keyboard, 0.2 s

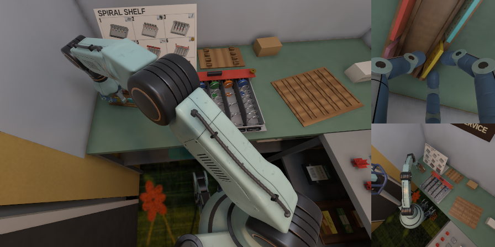R -304 554 389, 1 100 6, -12 6 -99, 23, tips 0 -20 147, 17 10 146, -17 10 146. Base. Camera 602, 0 90 43, 100 0 0

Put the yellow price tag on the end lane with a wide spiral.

> f1 x5 thumb 0 5 0 index -3 -2 0 middle 3 -2 0
